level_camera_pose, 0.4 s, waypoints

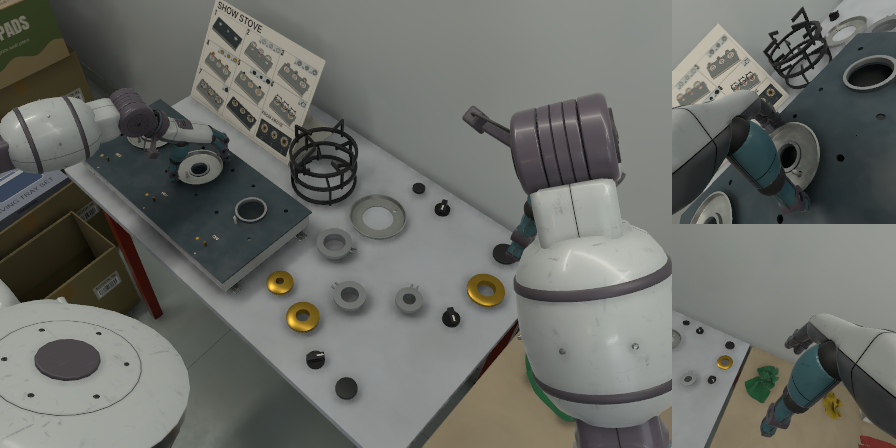R 286 601 486, 0 100 0, 77 0 63, 119, tips 21 -14 152, 30 130 154, 6 130 155. L -328 1096 1061, -1 100 7, -86 3 -51, 114, tips 25 15 150, 30 -122 154, 8 -116 153. Base. Camera 1183, 1 78 62, 100 -1 0
R572650371500600500577500563119t500500500i500500500m500500500 L418774515499600507414503449114t500500500i500500500m500500500 B500500500

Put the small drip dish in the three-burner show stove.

R572650372 L418775515499600507414503449116t499501500i500499500m500499500
